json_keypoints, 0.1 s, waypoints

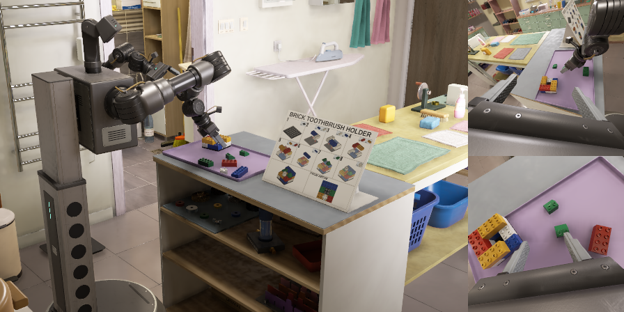R 565 -106 72, 57 -12 -81, -21 -98 0, 69. L 506 167 291, 49 -75 -44, -85 -32 -42, 110. Base. Camera -842 -2090 870, 56 75 -33, 80 -60 0
{"right": {"points": [496.1, -91.7, 169.3, 573.8, -62.0, 72.0, 555.4, -149.3, 71.6]}, "left": {"points": [446.9, 256.8, 343.9, 450.6, 146.2, 264.0, 561.4, 187.2, 318.1]}, "base": [0.0, 0.0, 0.000]}

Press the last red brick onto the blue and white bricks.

{"right": {"points": [490.6, -130.1, 161.4, 572.3, -118.6, 63.5, 535.6, -199.8, 63.8]}, "left": {"points": [448.4, 257.3, 344.0, 450.6, 146.7, 264.0, 561.9, 186.0, 318.3]}, "base": [-0.1, 0.0, 0.000]}
